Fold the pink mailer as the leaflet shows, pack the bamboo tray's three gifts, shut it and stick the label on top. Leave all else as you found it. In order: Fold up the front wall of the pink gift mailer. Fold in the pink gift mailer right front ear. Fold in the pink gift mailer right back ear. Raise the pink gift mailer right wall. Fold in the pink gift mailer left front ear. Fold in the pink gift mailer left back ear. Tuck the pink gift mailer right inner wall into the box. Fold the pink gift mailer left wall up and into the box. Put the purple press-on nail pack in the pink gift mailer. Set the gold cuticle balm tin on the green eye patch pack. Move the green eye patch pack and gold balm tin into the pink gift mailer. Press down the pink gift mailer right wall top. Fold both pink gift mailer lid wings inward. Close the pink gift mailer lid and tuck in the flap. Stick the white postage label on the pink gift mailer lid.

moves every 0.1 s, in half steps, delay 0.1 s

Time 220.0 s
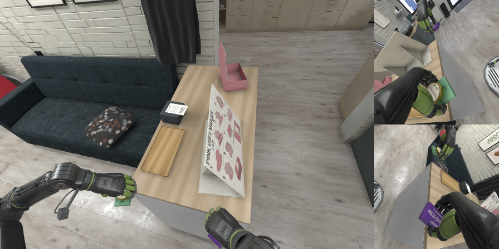C549 R504656274511598514422500562045t515515624i521575625m504575626r488573621l472571609e565627197 L415656304500599510400500498055t515490624i521419626m504420625r487420622l472423609e324633282

B492440557
B492438559
B491435561
B491433563
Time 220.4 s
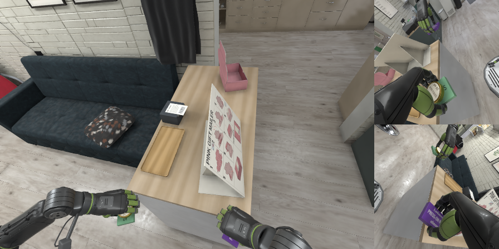C549 R516656274508598516411500546045t515515624i521575625m504575626r488573621l472571609e593627213 L422656287498599510402500478055t515490624i521419626m504420625r487420622l472423609e340633243

B491432564
B491432565
B491432565
B492431566
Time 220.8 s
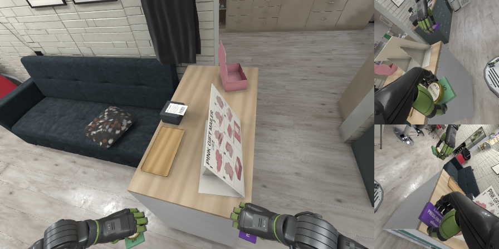C549 R527656277505598517405500530045t515515624i521575625m504575626r488573621l472571609e610627227 L432656273496599510408500462055t515490624i521419626m504420625r487420622l472423609e355633219

B492431566
B491431566
B491433564
B491433563
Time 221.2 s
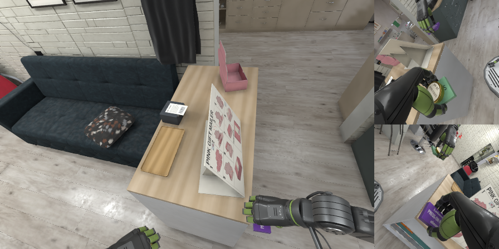C549 R537656283502598517400500510045t515515624i521575625m504575626r488573621l472571609e629627251 L445656260494599509417500444055t515490624i521419626m504420625r487420622l472423609e381633191

B491435562
B491436561
B492438559
B492440557
